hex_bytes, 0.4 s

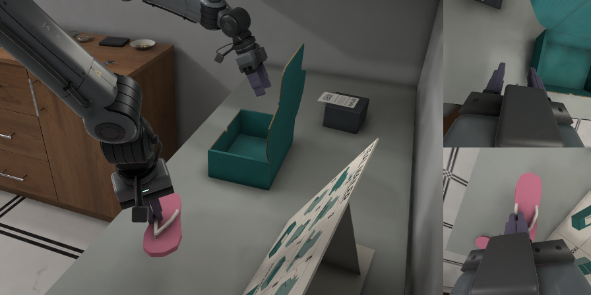R -128 547 652, 8 95 30, 94 -17 30, 6. L 126 534 1219, 41 90 -16, -36 0 -93, 50. Base. Camera 670, 0 52 85, 100 0 0

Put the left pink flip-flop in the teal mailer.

7F37F77FB800800800FFE800800800800800800785800800800
